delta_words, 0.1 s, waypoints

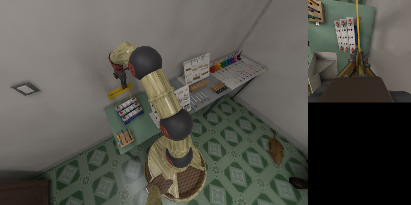R -257 655 623, -4 100 5, -62 -7 78, 2. Camera 969, 0 82 57, 100 0 0

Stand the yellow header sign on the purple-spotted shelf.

R down 5 tipaway 1 close 2
